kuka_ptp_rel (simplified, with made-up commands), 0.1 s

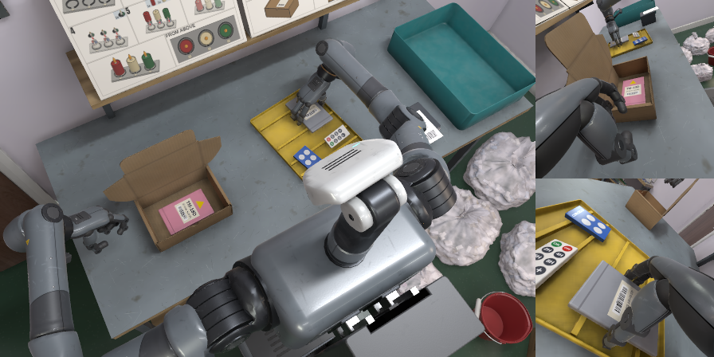R joints 38 41 -24 53 88 -89 -98, 577 -336 19, 0 2 -100, -13 99 2, 89, tips 17 -6 124, 29 101 125, 6 100 125, -13 40 61. L joints -4 74 1 106 112 -80 -51, 419 371 150, -23 -11 -97, -40 92 -1, 16, tips 17 -23 107, 26 -69 109, 6 -44 74, -13 -40 67. Torso joints 657. Base. Camera -56 227 1189, 37 -24 -90, -50 -87 3

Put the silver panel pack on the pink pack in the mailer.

R: PTP_REL {A1 -0.76, A2 0.85, A3 0.55, A4 2.29, A5 0.27, A6 -0.32, A7 1.46}
R: GRIP(74.4)
R: SET_ring({ring_x 0.0, ring_y 0.0, ring_z -0.9})
L: PTP_REL {A1 -0.13, A2 0.03, A3 0.10, A4 0.07, A5 0.03, A6 0.03, A7 -0.02}
